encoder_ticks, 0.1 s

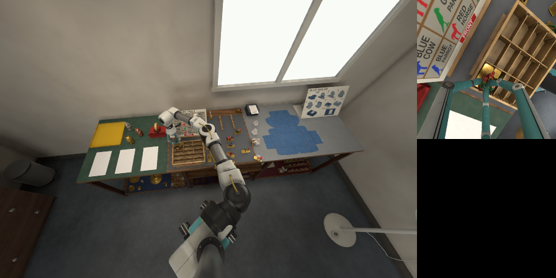R joints 82 30 -94 40 -87 86 46, 672 -275 102, -14 1 -99, -80 59 12, 7, tips 0 -18 202, 5 2 199, -6 2 199. Torso joints 394. Base. Head -44 58. Camera 43 -56 1144, 38 -36 -85, -69 -72 0
2976,2390,983,2498,1057,3024,2569,7,0,-18,202,5,2,199,-6,2,199,394,0,0,2048,1549,2708

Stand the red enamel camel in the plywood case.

2948,2374,982,2467,1054,2997,2554,0,0,-8,199,3,-6,197,-4,-5,197,394,0,0,2048,1551,2709
